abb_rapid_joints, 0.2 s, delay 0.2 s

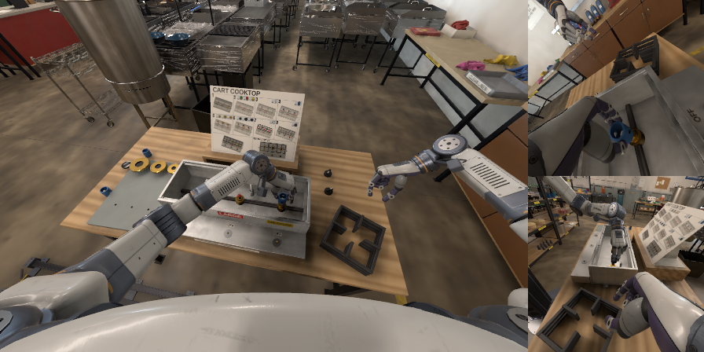R joints 37 66 -42 77 118 -88 -52, 441 -389 1012, -44 23 -87, 46 89 0, 17, tips 15 24 124, 15 70 125, 6 43 74, -10 40 66, -21 39 59. L joints 42 10 -57 79 63 -67 -40, 502 -78 906, 0 0 -100, -3 100 0, 29, tips 15 -24 124, 23 -68 126, 6 -67 125, -10 -43 56, -22 -42 51. Torso joints 820. Base. Head 0 52. Camera 125 0 1525, 62 0 -79, 0 -100 0
T_ROB_R: MoveAbsJ [37.4,66.3,-41.6,77.1,118.3,-88.1,-52.4], vmax, fine, tool0;
T_ROB_R: g_MoveTo 17.3;
T_ROB_R: Set_thumb [14.9,24.2,124.2];
T_ROB_R: Set_index [15.0,69.5,125.2];
T_ROB_R: Set_middle [6.2,43.5,73.9];
T_ROB_R: Set_ring [-10.0,40.4,65.8];
T_ROB_R: Set_little [-21.0,39.3,59.3];
T_ROB_L: MoveAbsJ [42.3,10.3,-57.0,79.4,62.8,-67.3,-39.9], vmax, fine, tool0;
T_ROB_L: g_MoveTo 28.8;
T_ROB_L: Set_thumb [15.1,-23.8,124.0];
T_ROB_L: Set_index [23.5,-67.8,125.8];
T_ROB_L: Set_middle [6.5,-67.4,125.1];
T_ROB_L: Set_ring [-9.9,-43.4,55.6];
T_ROB_L: Set_little [-21.8,-41.8,50.6];
Set_torso [820.0];
Set_base [0.0,0.0,0.0];
Set_head [-0.1,52.0];

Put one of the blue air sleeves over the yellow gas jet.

T_ROB_R: MoveAbsJ [37.4,66.3,-41.6,77.0,118.3,-88.1,-52.5], vmax, fine, tool0;
T_ROB_R: g_MoveTo 17.1;
T_ROB_R: Set_thumb [14.7,24.3,124.2];
T_ROB_R: Set_index [14.9,68.5,125.4];
T_ROB_R: Set_middle [6.1,43.6,74.2];
T_ROB_R: Set_ring [-10.1,40.5,65.8];
T_ROB_R: Set_little [-20.7,39.3,59.4];
T_ROB_L: MoveAbsJ [42.2,10.0,-56.9,78.1,63.8,-67.4,-41.0], vmax, fine, tool0;
T_ROB_L: g_MoveTo 14.1;
T_ROB_L: Set_thumb [16.4,-35.6,121.3];
T_ROB_L: Set_index [22.9,-62.2,124.3];
T_ROB_L: Set_middle [6.4,-62.1,123.3];
T_ROB_L: Set_ring [-10.0,-43.7,55.5];
T_ROB_L: Set_little [-21.4,-41.8,50.5];
